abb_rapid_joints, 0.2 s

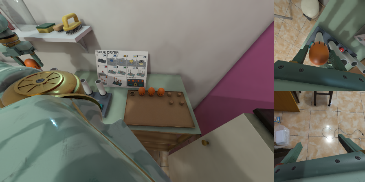R joints -20 1 54 30 119 21 116, -203 -455 516, -41 -42 -81, -84 51 16, 110. L joints 88 124 -80 49 130 -117 32, -41 802 1082, 0 1 -100, 92 -38 0, 64. Torso joints 359. Base. Head 50 49. Camera 109 60 1392, 43 50 -75, 76 -65 0
T_ROB_R: MoveAbsJ [-20.2,0.5,54.1,30.1,119.1,20.8,116.5], vmax, fine, tool0;
T_ROB_R: g_MoveTo 110.0;
T_ROB_L: MoveAbsJ [88.4,123.8,-80.3,49.1,129.8,-116.8,32.5], vmax, fine, tool0;
T_ROB_L: g_MoveTo 64.1;
Set_torso [358.5];
Set_base [0.0,0.0,0.0];
Set_head [49.7,48.7];

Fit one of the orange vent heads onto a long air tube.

T_ROB_L: MoveAbsJ [88.6,124.0,-80.4,49.5,129.6,-116.5,32.4], vmax, fine, tool0;
T_ROB_L: g_MoveTo 70.3;
Set_base [0.1,0.0,0.0];
